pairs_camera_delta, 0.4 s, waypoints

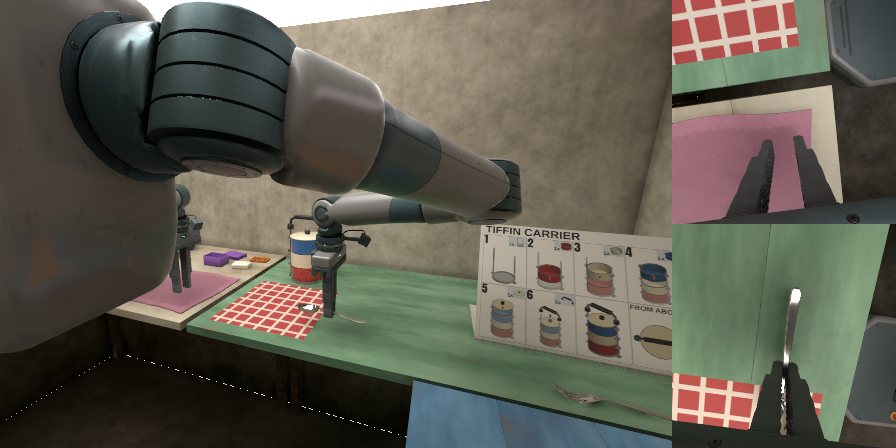R -17 223 779, -2 98 22, -31 20 -93, 6. L -448 180 888, -2 98 22, -31 20 -93, 25. Base. Camera 437, 2 -98 -22

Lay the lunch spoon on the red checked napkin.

R: position x=-128 y=-20 z=+56 rotation rx=+0.2 ry=-0.1 rz=+0.3 grip=-6 | L: position x=+0 y=+0 z=+0 rotation rx=+0.0 ry=-0.2 rz=-0.1 | base forward=+0 left=+0 turn_left=+0.0
